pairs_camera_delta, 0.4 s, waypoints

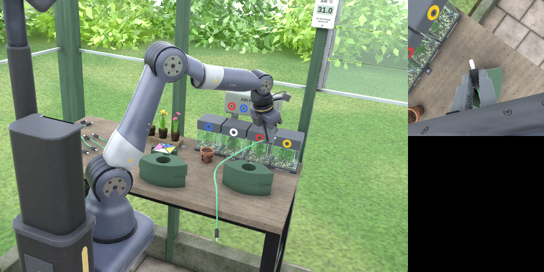R 230 5 1356, 24 79 56, 52 39 -76, 12. Base. Camera 746, 7 -91 -41

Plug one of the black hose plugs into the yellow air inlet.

position x=+45 y=+17 z=+57 rotation rx=+1.9 ry=-24.4 rz=-11.2 grip=-12 | base forward=+0 left=+0 turn_left=+0.0
